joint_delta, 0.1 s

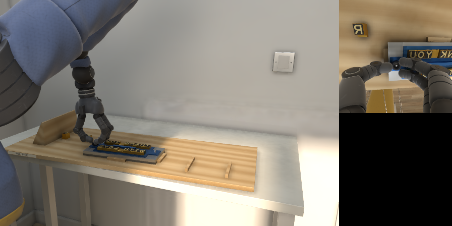R joints 124 10 -127 121 -55 15 -83, 600 -1 47, 2 -11 -99, 13 -99 11, 13, tips 0 -18 158, 15 17 160, -15 18 160. Torso joints 629. Base. Camera -232 -723 447, 87 42 -26, 44 -90 1

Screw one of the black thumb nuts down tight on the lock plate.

R487508517498478498741487t500502499i500498498m500496498 B500500500
